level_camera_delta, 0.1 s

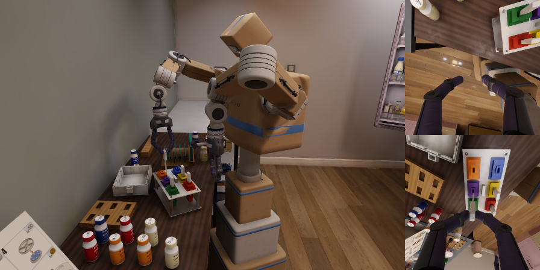R -162 442 1006, 8 98 -20, 92 0 40, 6, tips 0 -12 146, 0 10 146. L 41 463 837, 0 100 0, -24 0 97, 34, tips 0 26 146, 0 -25 146. Base. Camera 683, 0 35 94, 100 1 0

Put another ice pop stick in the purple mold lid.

R501513494499496500494t500513495i500481491 L500500501500500500501t500500500i500501499 B500500500
